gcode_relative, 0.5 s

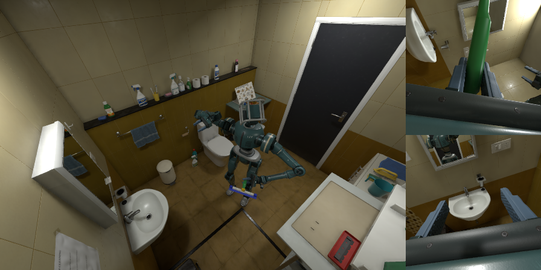R 416 -292 580, 88 -40 -25, -42 -91 1, 88. L 382 179 175, 77 -57 30, -47 -18 87, 23. Base. Camera 1122 439 1374, -55 -52 -66, -64 76 -7

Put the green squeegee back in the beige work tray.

T2 G91 G1 X0.0 Y0.0 Z0.0 A0.0 B0.0 C0.0 S0.8
M100 (base) -0.8 9.6 1.4
